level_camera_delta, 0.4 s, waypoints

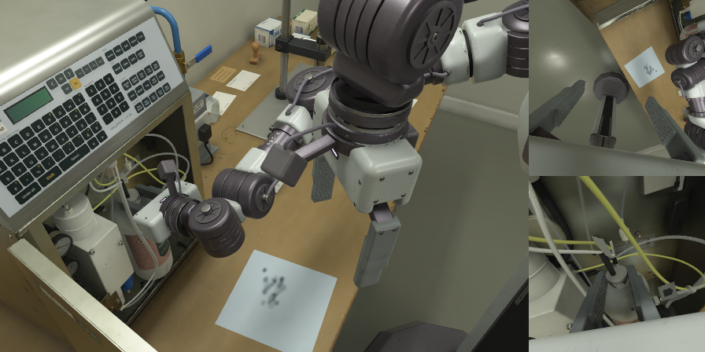R -247 586 548, -78 28 55, 58 0 82, 33. L 84 351 283, 0 100 0, -28 0 96, 104. Camera 817, 0 70 72, 100 -1 0

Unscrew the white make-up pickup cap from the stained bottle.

R492513499496520497467 L502500498500500500500
